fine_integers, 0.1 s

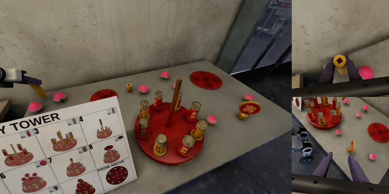R 387 -539 231, 28 50 -82, 87 -50 0, 52. L 653 581 117, 69 7 -72, 10 -99 0, 33. Base. Head 0 44. Camera 152 0 492, 72 0 -69, 0 -100 0
38687,-53863,23137,-23669,-13744,-7465,5175,65271,58083,11692,-28744,-1479,-11532,3277,0,0,0,-9,7672

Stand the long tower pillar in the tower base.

38680,-53873,23130,-23665,-13744,-7469,5175,64202,54515,15405,-28845,-1152,-11576,33,-3,4,-1,-14,7673
